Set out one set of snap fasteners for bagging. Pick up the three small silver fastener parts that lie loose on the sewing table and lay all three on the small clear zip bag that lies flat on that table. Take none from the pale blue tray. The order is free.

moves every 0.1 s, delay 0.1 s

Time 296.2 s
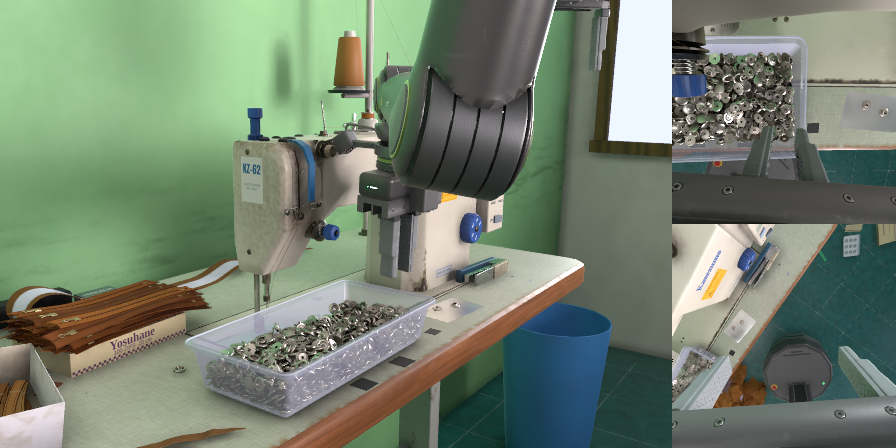C510 R581489498500600500600500505110e615460439 L519551450498600508567496574022e522503372

L468493459501500501500
L465494462
L462495467
L458497471500499501500
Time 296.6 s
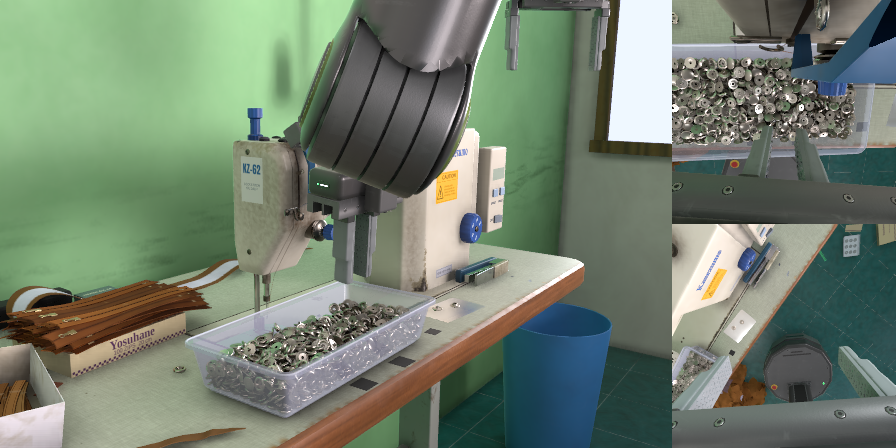C510 R581489498500600500600500505110e616460439 L503549433497600509567495574022e505497355

L455499478
L452502486499499500500
L451505493498499500500
L451508499497498500500
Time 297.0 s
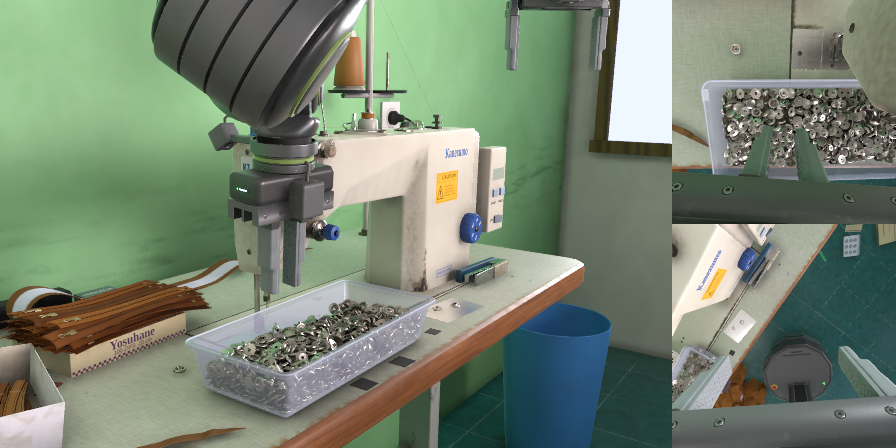C510 R581489498500600500600500505110e616460439 L482550427496600507566497575022e488485350

L453514504497498499500
L458520506497498499500
L468526504498498499500
L478530501498498499500
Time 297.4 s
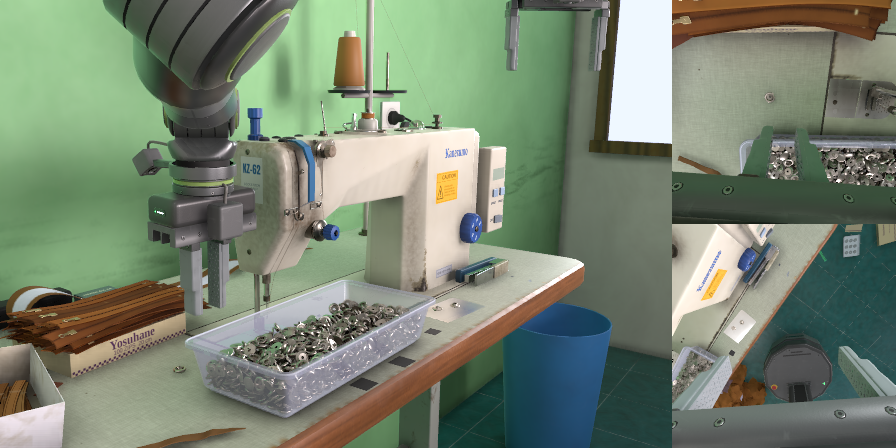C510 R581489498500600500600500505110e616460439 L463559429499600503563499577022e483482359

L488527498498498499500
L493521497
L497515497499500500500
L498509498
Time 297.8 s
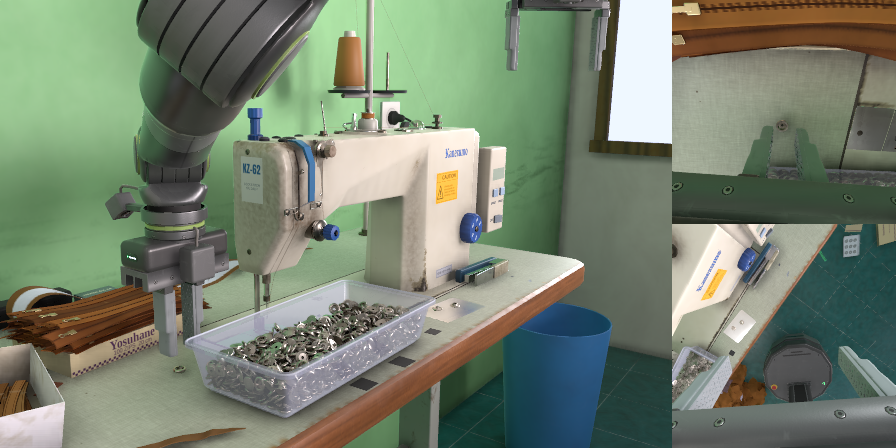C510 R581489498500600500600500505110e616460439 L459570428500600500562500579022e486485366

L500504499
hold
hold
hold
L501502499
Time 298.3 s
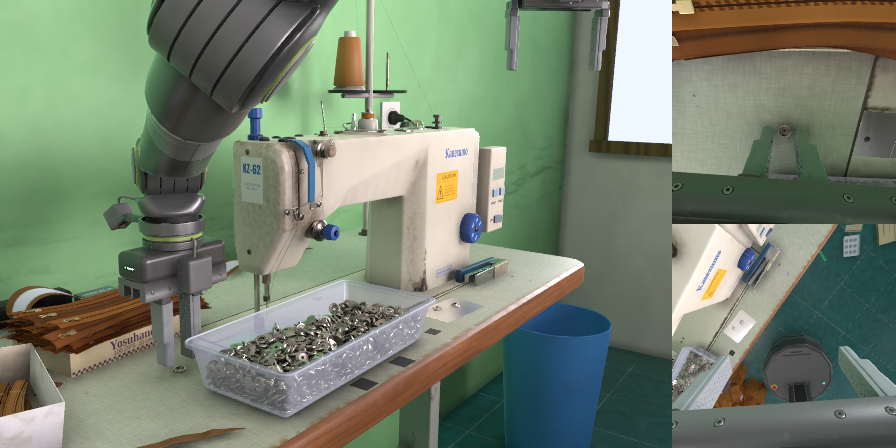C510 R581489498500600500600500505110e616460439 L459571428500600500562500579022e486485366

L501505500
L501505500
L501504499
L501503499
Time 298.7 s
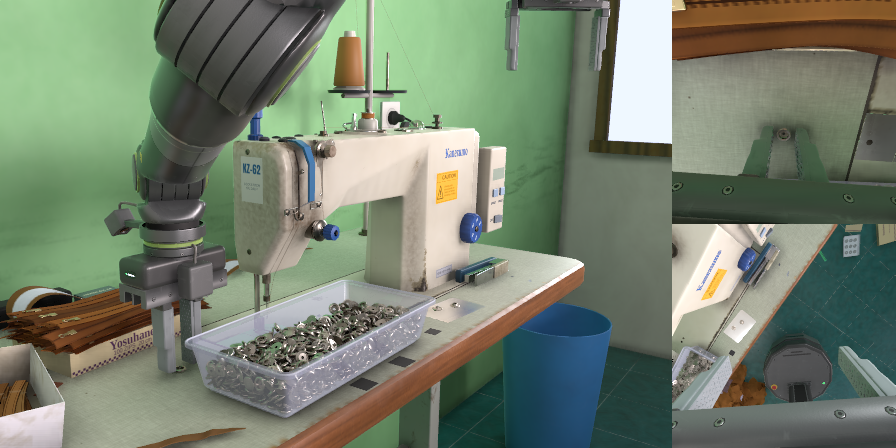C510 R581489498500600500600500505110e616460439 L459573428500600500562500579022e487486368

L501502499
L501501499
hold
hold
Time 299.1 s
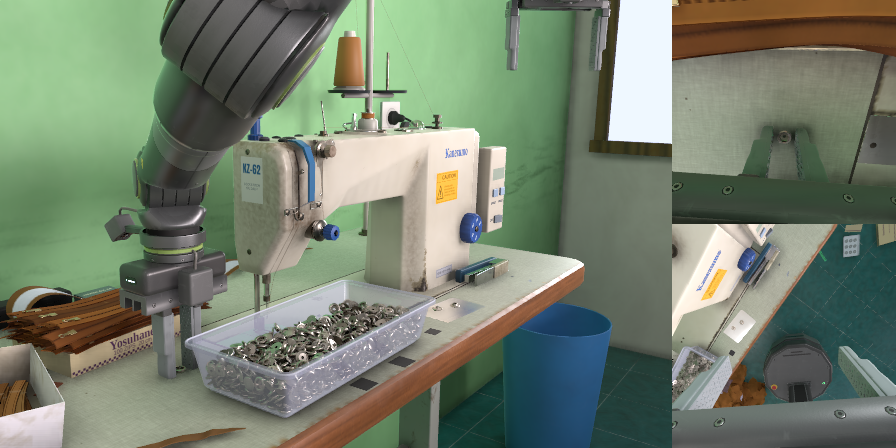C510 R581489498500600500600500505110e616460439 L459574428500600500562500579022e488486369

hold
L501500499500499500486
hold
hold
hold
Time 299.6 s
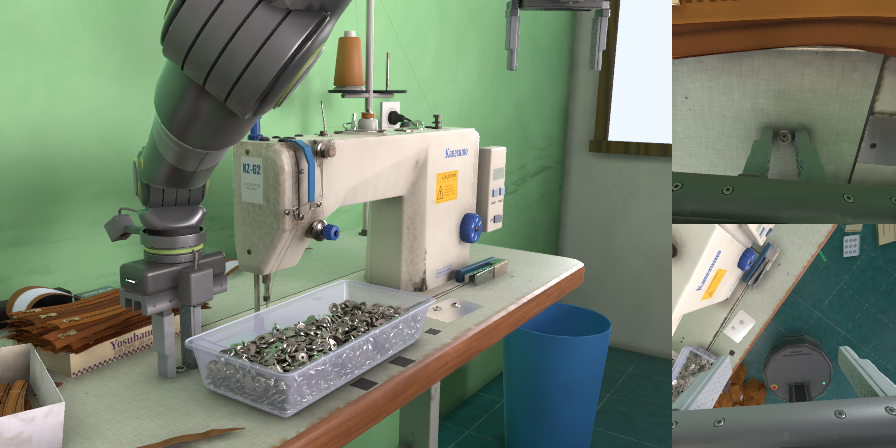C510 R581489498500600500600500505110e616460439 L459574428500600500561500579022e488487369

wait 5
L501500499500500500495
hold
hold
L502495500501501500500
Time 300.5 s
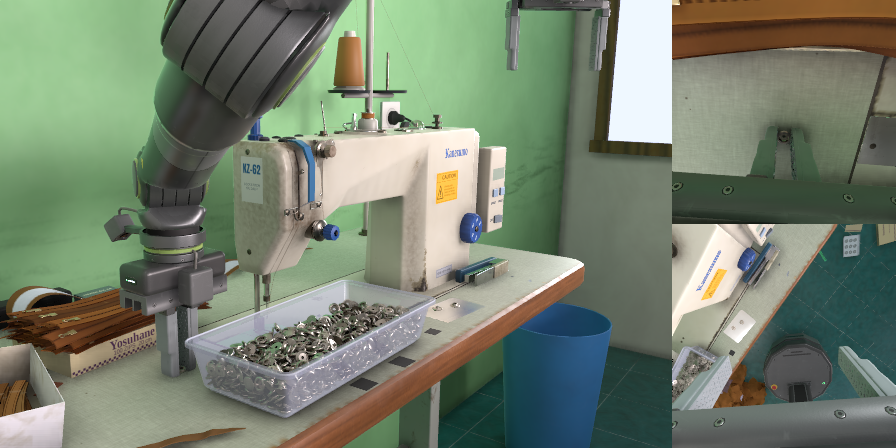C510 R581489498500600500600500505110e616460439 L459574428500600500561500579013e488486369

L503489500501501501500
L505480501501501501500
L509472502502502501500
L517465501503503502500
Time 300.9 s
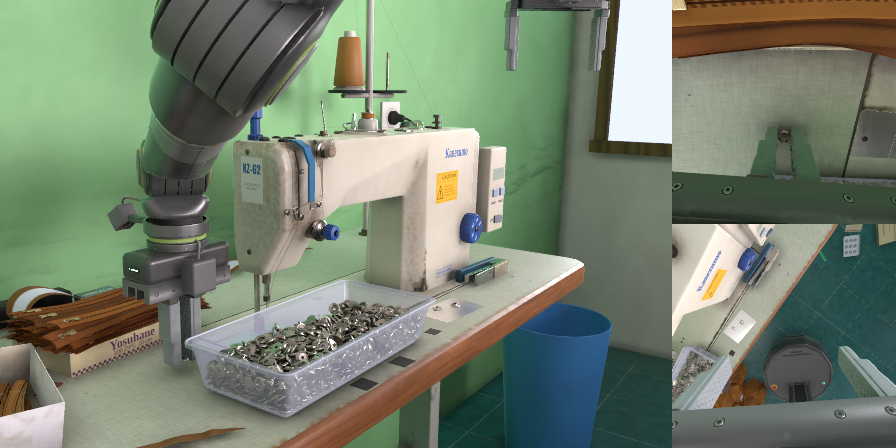C510 R581489498500600500600500505110e616460439 L460568429499600501563500578013e485485363

L526462497503503502500
L536466493503503502500
L545474491503503501500
L551483494502503500500
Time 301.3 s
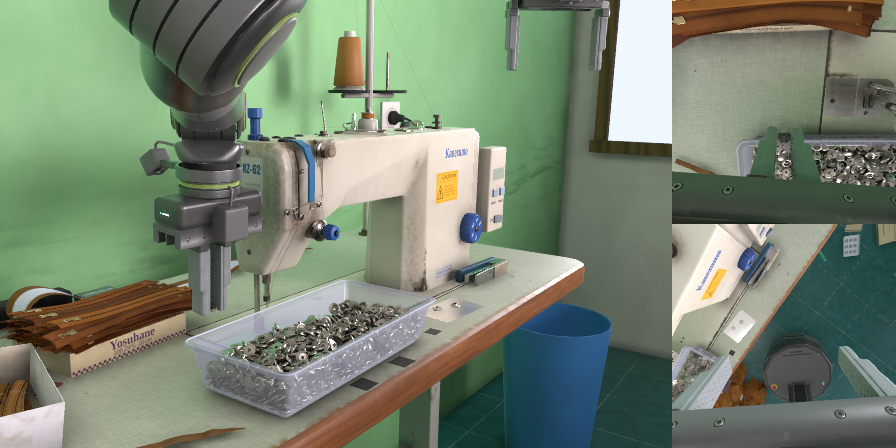C510 R581489498500600500600500505110e616460439 L473554428495600506566498575013e485483352

L554489499502503500500
L555493507
L553497515501501499500
L549499523500501498500
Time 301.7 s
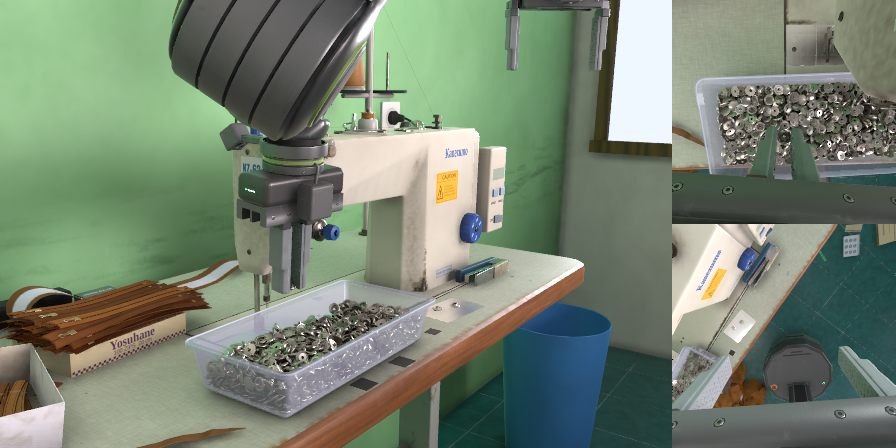C510 R581489498500600500600500505110e616460439 L496549429496599509569496573013e501494352

L546501528
L543503533499500499500
L540505536498500499500
L537507538498500499500
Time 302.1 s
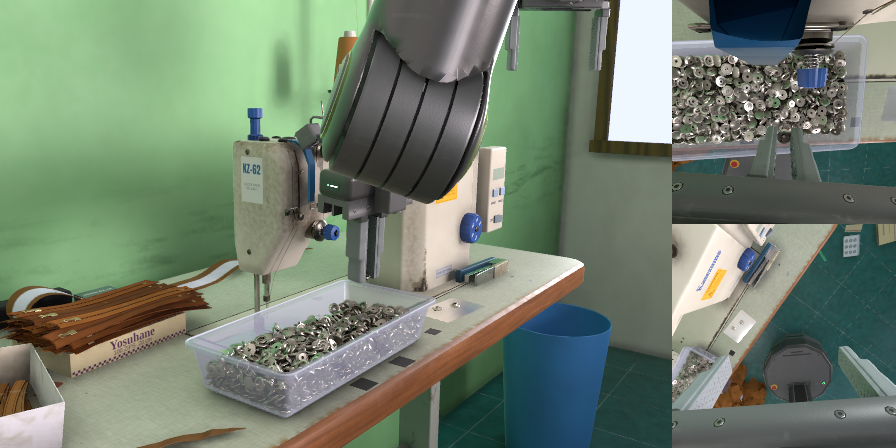C510 R581489498500600500600500505110e616460439 L515551443498600508569496572013e520503368

L535509539498500499500
L534512539499500499500
L533515539499500499500
L531520538498500499500
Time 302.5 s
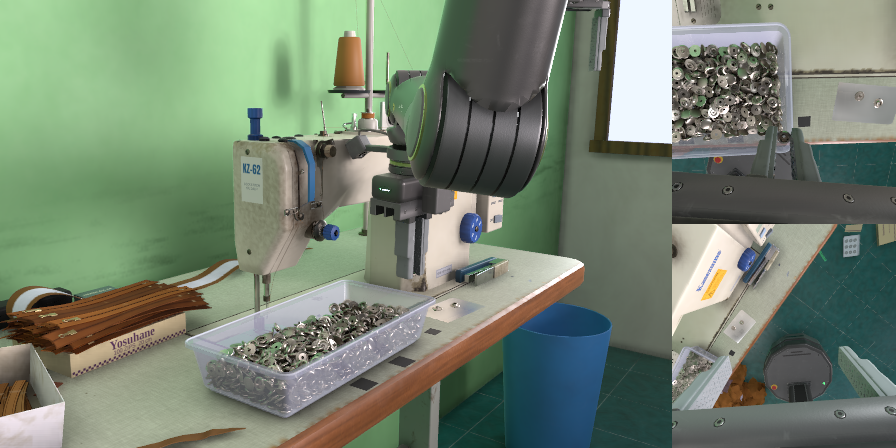C510 R581489498500600500600500505110e615460439 L530556461500600505569497572013e534503387

L529523535498501500500
L524525528499501500500
L518524521499500500500
L512520513
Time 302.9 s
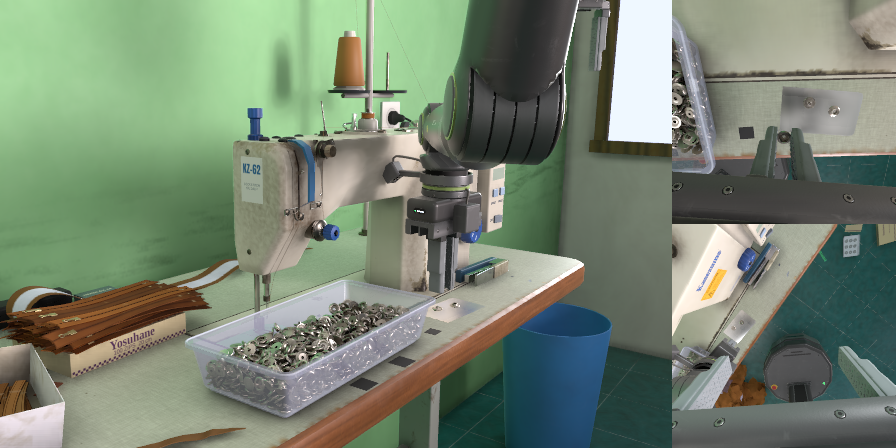C510 R581489499500600500600500505110e615460439 L541567475500600501570499572013e540498404

L508515507500500500500
L504510503
L502505502500500500500
hold
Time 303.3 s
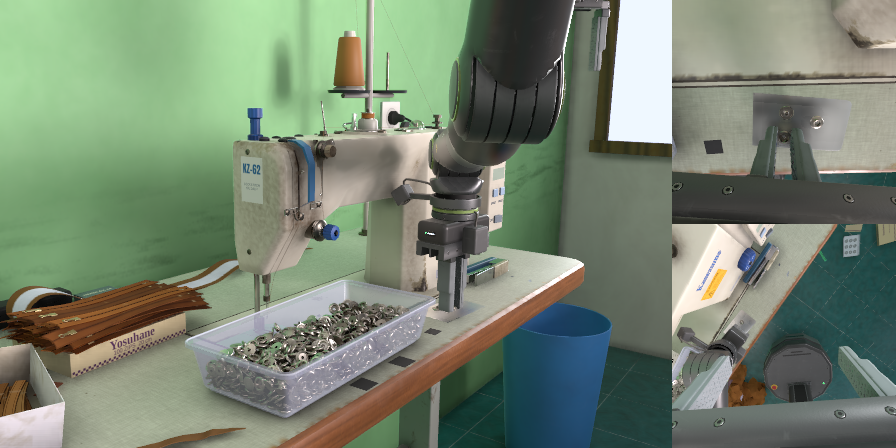C510 R581489498500600500600500505110e615460439 L544573479500600500570500572013e542495409

L501499499
hold
hold
L501499499500500500510
L501499499500500500509
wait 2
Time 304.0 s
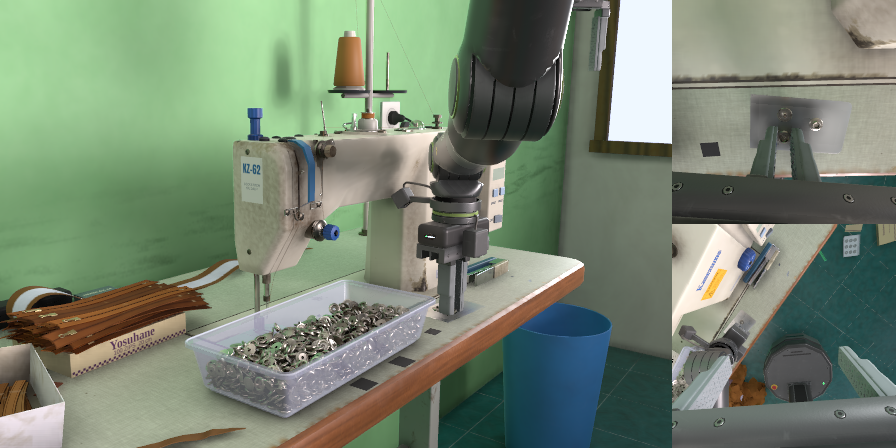C510 R581489498500600500600500505110e615460439 L544574479500600500570500572013e542495409

hold
hold
hold
hold
L502494498
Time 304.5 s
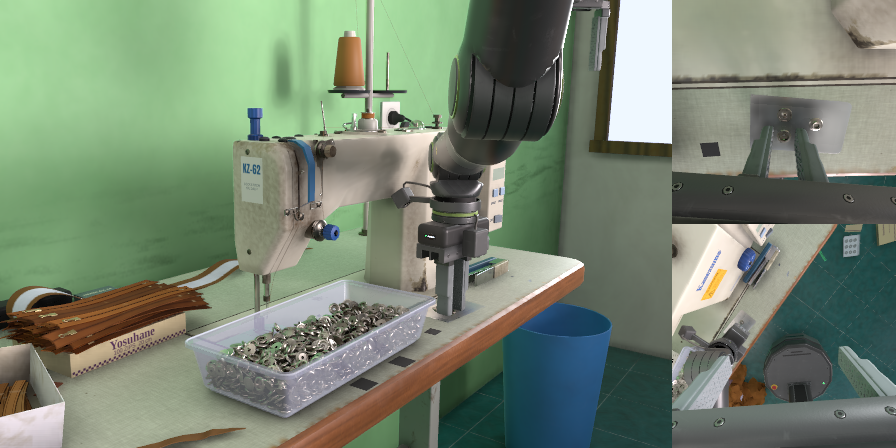C510 R581489498500600500600500505110e615460439 L544574479500600500570500572022e542495409

L503489497
L505483496
L506478495
L507473494
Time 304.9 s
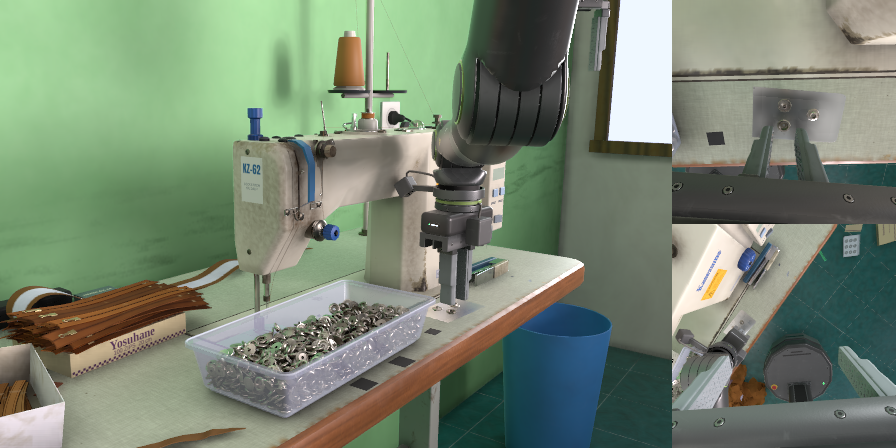C510 R581489498500600500600500505110e615460439 L546567478500600500570500572022e543497405

L507472494
L506477494
L505482496
L504487497
